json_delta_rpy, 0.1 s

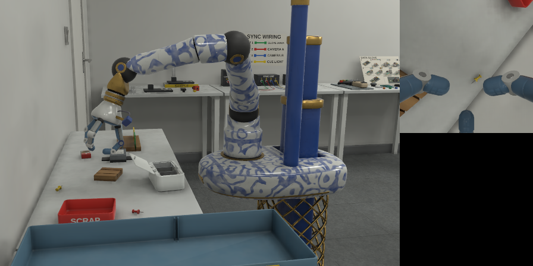R 586 186 120, 38 13 -92, 92 4 39, 41, tips 0 -29 133, 25 14 132, -25 14 132. Base. Camera 594 1426 451, -25 -94 -22, -97 25 1

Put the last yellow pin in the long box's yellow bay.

{"arm": {"position": {"x": 18.8, "y": -3.5, "z": -9.7}, "rotation": {"roll": -0.5, "pitch": 1.2, "yaw": -0.7}}}
